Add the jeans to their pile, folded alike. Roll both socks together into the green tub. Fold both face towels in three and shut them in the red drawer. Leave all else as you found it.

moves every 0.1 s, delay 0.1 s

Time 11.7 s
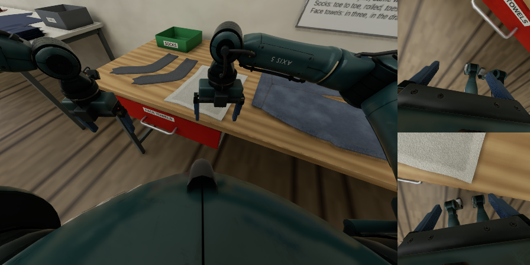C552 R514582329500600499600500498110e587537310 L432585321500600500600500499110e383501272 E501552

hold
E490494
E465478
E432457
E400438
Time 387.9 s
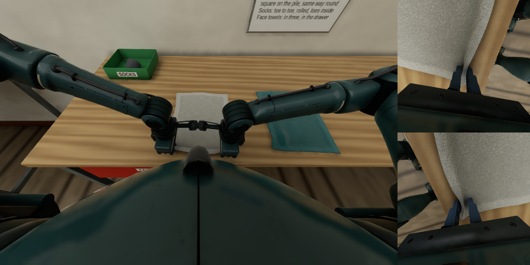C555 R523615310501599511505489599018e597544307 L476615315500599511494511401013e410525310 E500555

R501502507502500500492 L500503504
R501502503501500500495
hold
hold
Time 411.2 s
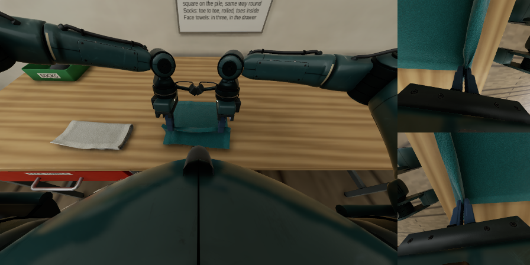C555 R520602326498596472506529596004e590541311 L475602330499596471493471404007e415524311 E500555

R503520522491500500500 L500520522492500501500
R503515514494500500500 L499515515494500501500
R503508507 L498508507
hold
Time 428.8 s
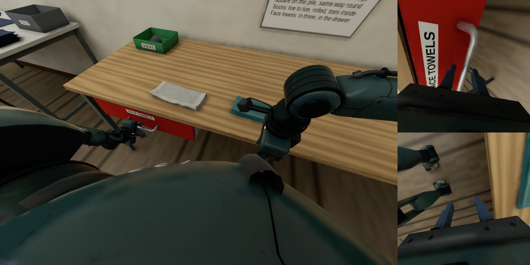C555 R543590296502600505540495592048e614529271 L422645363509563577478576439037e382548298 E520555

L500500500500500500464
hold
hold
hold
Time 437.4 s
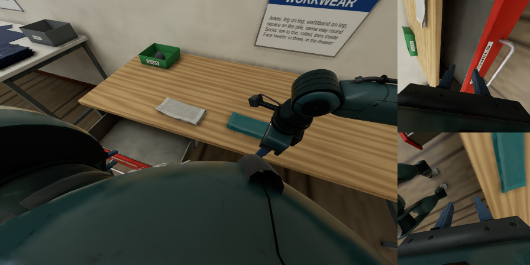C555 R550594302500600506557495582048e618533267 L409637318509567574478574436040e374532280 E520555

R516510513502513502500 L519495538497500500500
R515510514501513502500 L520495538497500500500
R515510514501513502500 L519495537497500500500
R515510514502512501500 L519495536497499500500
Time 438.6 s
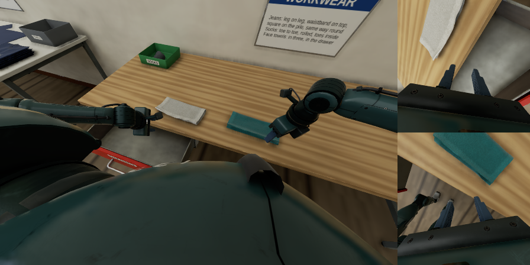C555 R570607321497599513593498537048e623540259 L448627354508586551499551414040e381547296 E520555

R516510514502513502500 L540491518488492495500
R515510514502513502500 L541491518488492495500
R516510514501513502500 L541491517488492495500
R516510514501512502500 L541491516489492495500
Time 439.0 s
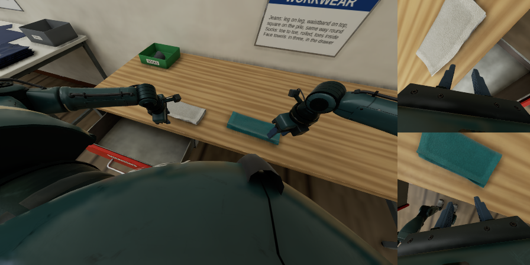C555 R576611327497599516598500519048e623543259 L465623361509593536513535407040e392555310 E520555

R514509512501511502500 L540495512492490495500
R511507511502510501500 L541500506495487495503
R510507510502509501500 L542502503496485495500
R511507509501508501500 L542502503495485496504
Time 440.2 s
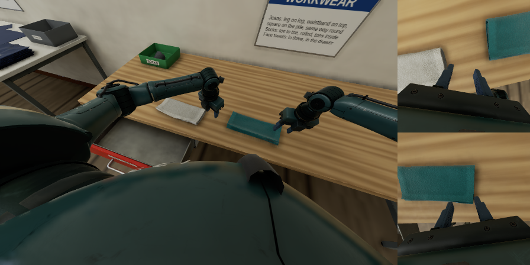C555 R592622340498598521597507476048e621549261 L521624369514597518572503431047e444570330 E520555

R510507509501509501500 L542502504496485495500
R511507509501508502500 L542502504496485495503
R511507509501509502500 L542502503496485495500
R510506509501508501500 L540501503496487496500
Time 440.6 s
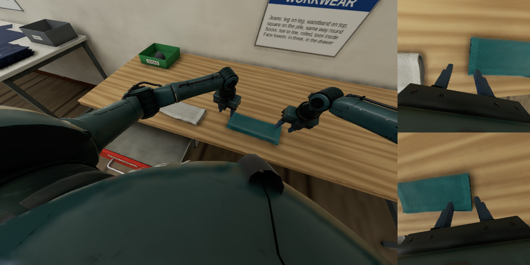C555 R596624344499597522593509465048e620551262 L537625370516597515584494446050e459571329 E520555

R506504505501505500500 L525501502498492497500
hold
R500500500 L499500501500499499500
L499500500500500500500
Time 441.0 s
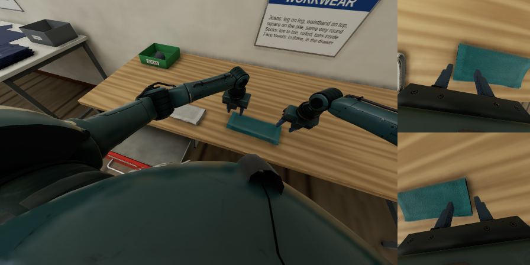C555 R598626346500597523591510459048e619552263 L546626371518597514589490455050e470570327 E520555

hold
E498500
E482498
E455494
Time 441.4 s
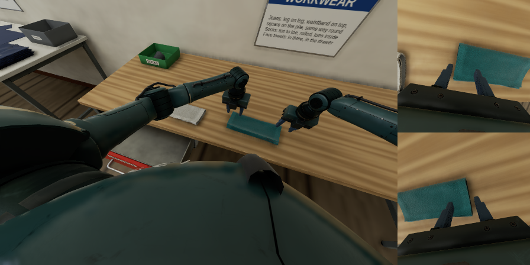C555 R597626346499597523591510460048e619552264 L545626371518597514589490456050e470570327 E520555

E431490
E424488
E441491
hold
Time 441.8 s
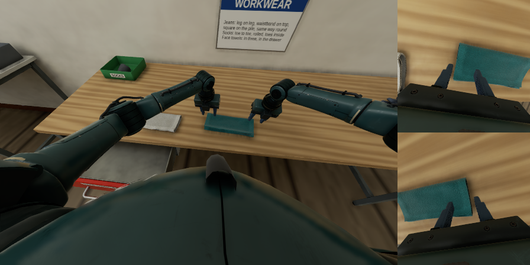C552 R565626367493597522598510485048e607553293 L508626377514597519598490480050e447570315 E505553

hold
hold
hold
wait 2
R500510500 L499510500e500500500
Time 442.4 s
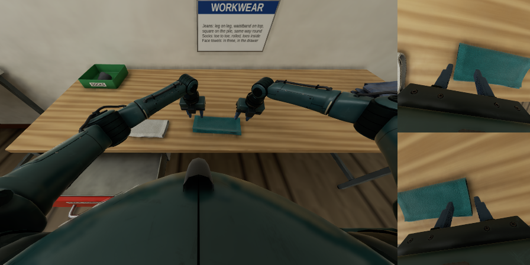C552 R554626372492597522599510493048e602553301 L497627377512597520599490488050e440570310 E500552

R500521500 L499520500
R501526500 L498526500
R501524500 L499525500
R500519500 L499519500
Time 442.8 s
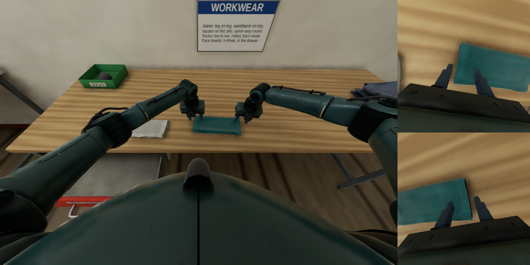C552 R554634372492597522599510493048e601556302 L496633377512597520599490488050e442572309 E500552

R500514500 L500513500
R500511500e497502501 L500512500
R500510500 L500511500
R500506500
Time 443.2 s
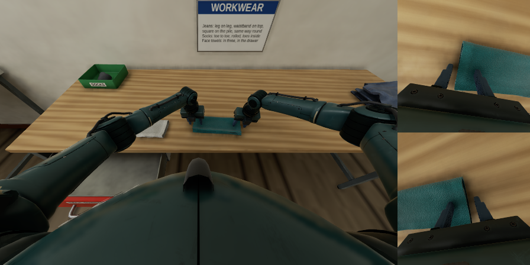C552 R555640372492597522599510493048e599559302 L496640377512597520599490488050e444574308 E500552

R500504499500500500489 L500503500500500500487
R497503500500499501500 L503503500500500498500
R495503500500499503477 L505503500499500497478
R495503500499499503500 L503503500499500497500
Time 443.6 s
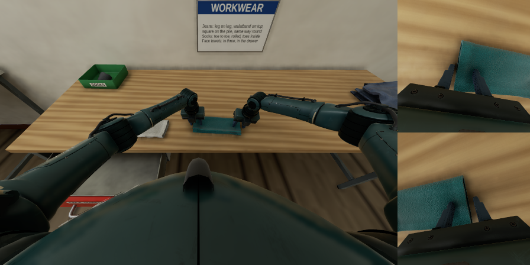C552 R554641372490597523599512493040e599560302 L497641377514597520599488488039e444575308 E500552

R496503500499500503490 L504503500499501497490
R495503500500499504490 L505503499499501497490
R495503501500499504490 L505503499499501497490
R495503501500499503491 L506503499500501496491
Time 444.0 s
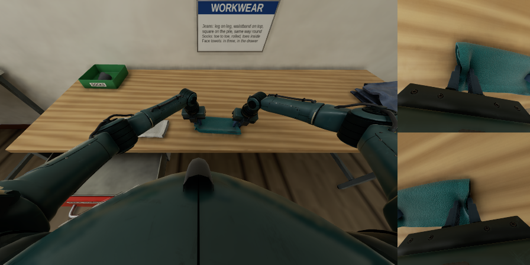C552 R551641373484596522598518494017e599561302 L500641377519596519598483487017e445576308 E500552

R495504501500500503493 L506503499500501496493
R497504500500500502495 L504503499499500498493
L502503500499500499493
L501503500499500500494
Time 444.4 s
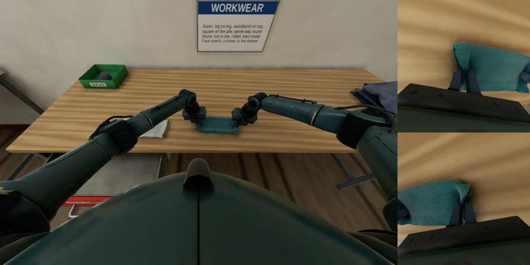C552 R549641373480595523597522495007e599562302 L502641377524595519597478486013e445576308 E500552

hold
hold
hold
hold
R499497500 L500496500
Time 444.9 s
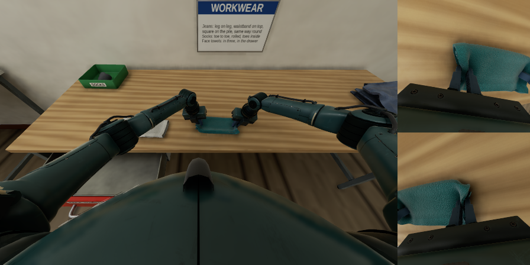C552 R549641373480595523597522495007e599562302 L502641377524595518597478486013e445576308 E500552

R499490500 L500489500
R499485500 L500485500
R500483499 L500483500
R500483500 L500483499
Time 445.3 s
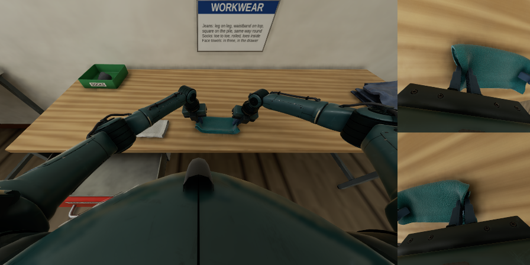C552 R549637372480595522597522495007e600560301 L502637377524595518597478486013e443575308 E500552

R500484501 L500485500
R500491500 L500491500
hold
R500500500 L500500500
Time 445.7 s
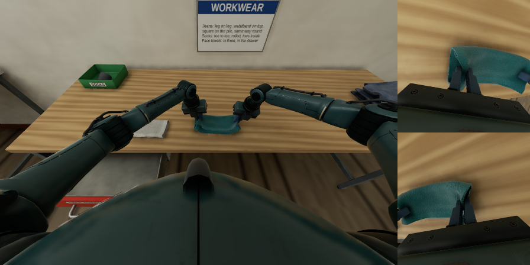C552 R549632372480595522597522495007e601557301 L502632377524595518597478486013e442574309 E500552

hold
R500498500 L500499500
R500491500 L499491500
R501484500e504490500 L499483500
R501480500e504488501 L499480500
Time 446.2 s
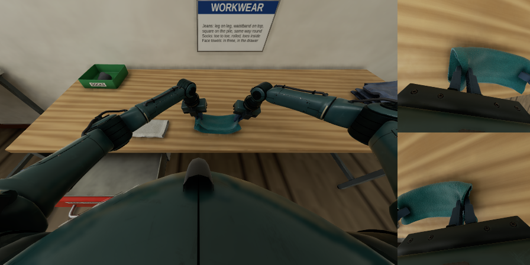C552 R549629372480595522597522495007e602557301 L501629377524595518597478486013e441573309 E500552

R500481498e505490499 L497481498
R492486491499499501500e504493499 L489486490
R482491482499498501500 L481491480499499500500e468503495
R477494478499498500500 L477495474498498500500e464505491
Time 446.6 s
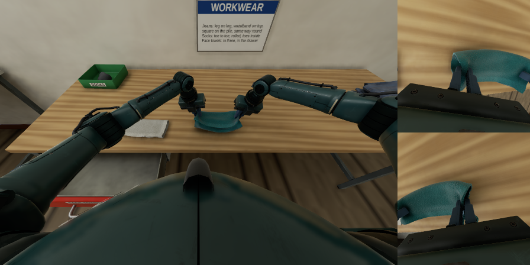C552 R547622370479595521597522496007e604552300 L498622374524595518597478487013e436571309 E500552

R476494477498498500500 L476495473498498500500e466505490
R477495477498498500500 L477495474498498500500
R477495478498498500500 L477495474498498500500
R476494478498498500500 L477494474498498501500
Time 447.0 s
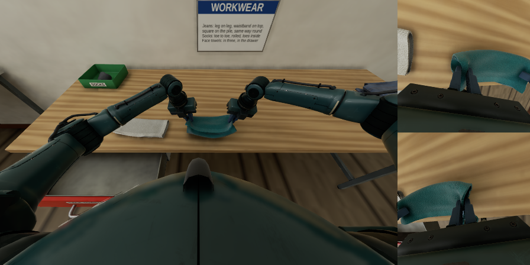C552 R537619360479596519598522498007e604551301 L489619363524596517597478490013e421574305 E500552

R476494478498498500500 L477494474498498500500
R477494478499497501500 L477495474498498500500
R478495478499497501500 L477495474498498500500
R477495477498498500500 L477495474498498501500
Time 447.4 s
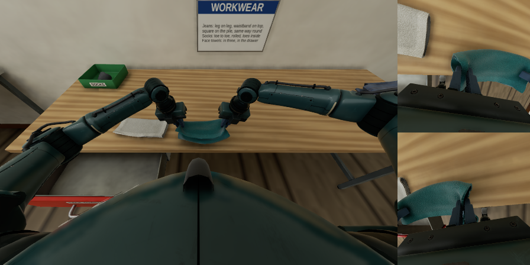C552 R527617350478596516597522502007e602550302 L479617351523596515597478494013e409575299 E500552

R478495479498498500500 L478495476498498500500
R486496487 L486497485
hold
hold
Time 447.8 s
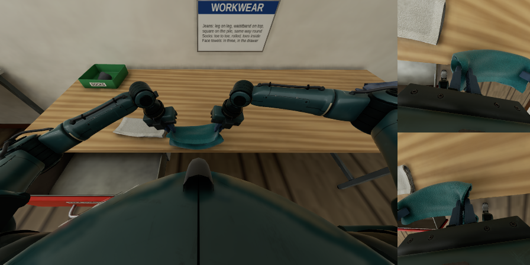C552 R520615343478596514597522503007e600551304 L471615343523596514597477496013e399574292 E500552

hold
hold
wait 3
B499503500
B495509500
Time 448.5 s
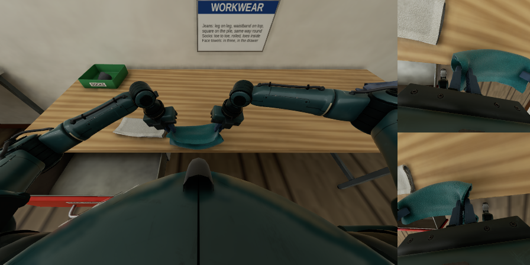C552 R520615343477596514597522503007e599551304 L471615343523596514597478496013e399574292 E500552

B491517500
B487525500
B484530500
B483531501
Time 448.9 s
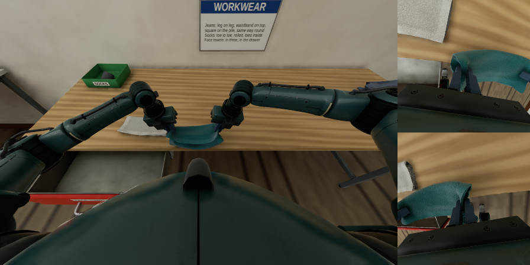C552 R520615343477596514597523503007e599551304 L471615343523596514597478496013e399574292 E500552

B484529501
B486525500
L500500500 B489519500
B494511500
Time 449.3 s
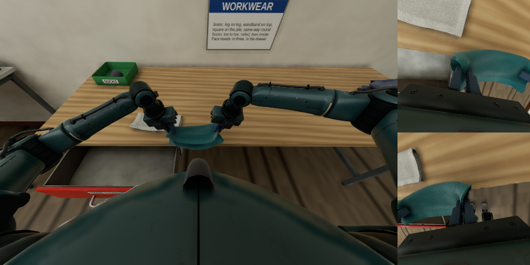C552 R520615344477596514597522503007e599551303 L472615344523596514597477496013e399574292 E500552

B499504500
B501503500
B500507500
B500513500
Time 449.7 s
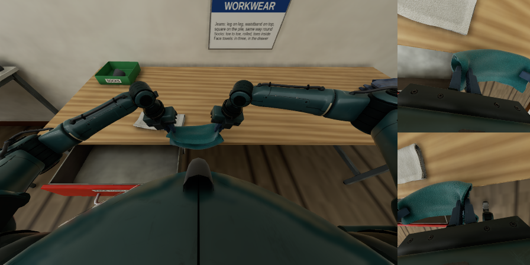C552 R520615343477596514597523503007e599551304 L471615343523596514597478496013e399574292 E500552

B500518500
B500522500
B500525500
B500529500
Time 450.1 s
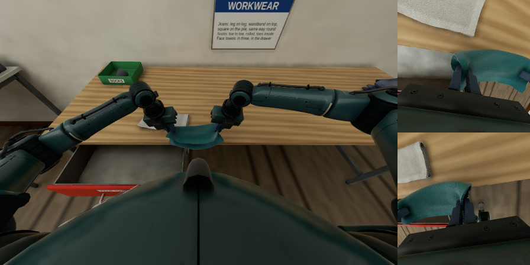C552 R520615343477596514597523503007e600551304 L471615343523596514597478496013e399574292 E500552

B500532500
B500534500
B501536500
B501537500
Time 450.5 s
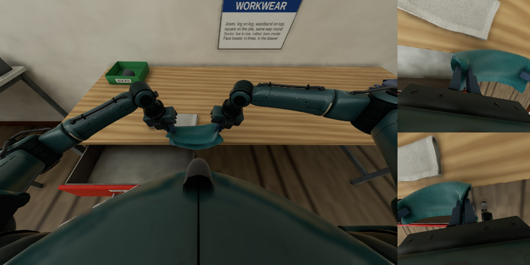C552 R520615343477596514597522503007e600551304 L471615343523596514597477496013e399574292 E500552

B501538500
B500538500
B500538500
B500537501
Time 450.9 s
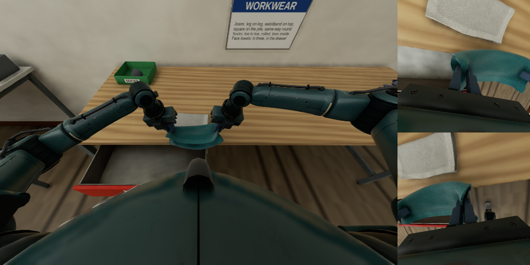C552 R520615343477596514597522503007e600551304 L471615343523596514597477496013e399574292 E500552

B500535501
B501533500
B501531500
B500527500
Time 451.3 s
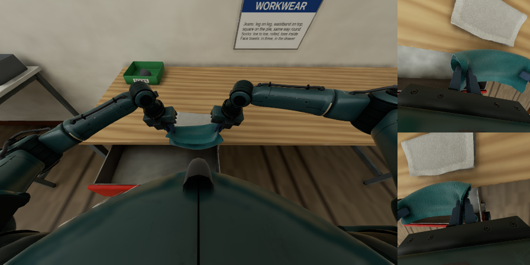C552 R520615344477596514597522503007e598551304 L471615343523596514597477496013e398574292 E500552

B500524500
B500520500
B500516500
B500511500
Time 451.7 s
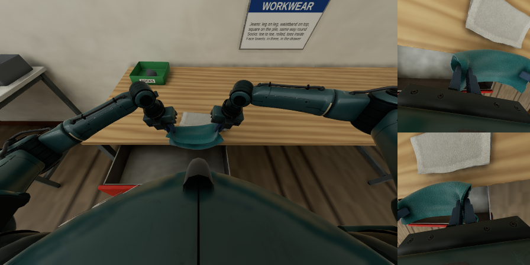C552 R520615343477596514597522503007e599551304 L472615343523596514597477496013e399574292 E500552

B500507500
hold
hold
hold
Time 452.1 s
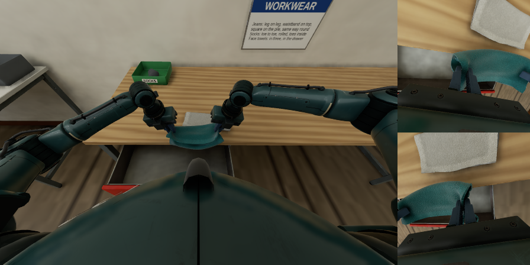C552 R520615343477596514597522503007e600551304 L471615343523596514597477496013e399574292 E500552

hold
hold
R495506490499500500500 L495506490499500500500
R491512480497500500500 L491511480497500500500
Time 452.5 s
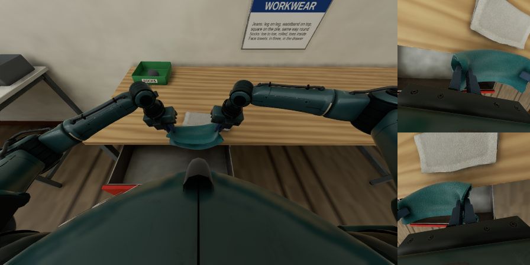C552 R520615343477596514597522503007e600551304 L471615343523596514597477496013e399574292 E500552

R488514475497500500500 L489514476496500500500
R488513476497500500500 L489513477497500500500
R489514476497500500500 L489514476497500500500
R490516478497500500500 L490515477496500500500
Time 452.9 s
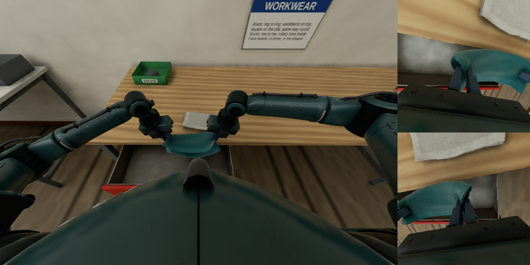C552 R515620334477597510597522502007e598554304 L467620335523597510597477497013e394576286 E500552

R494524486 L494523486
R498531495498499500500e495513499 L498532496498500500500
R500535500e494514499 L500536500
R500536501499500500500e493516498 L501535500
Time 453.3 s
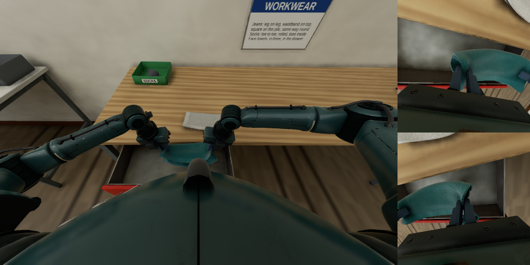C552 R513630328478597506597522501007e596559304 L464630328523597506597477498013e391578281 E500552

R500536500e493517497 L501536500499500500500
R501536500499500500500e493517497 L500536500
R501536500e492517497 L500535500
R501536500 L500535500500500500500
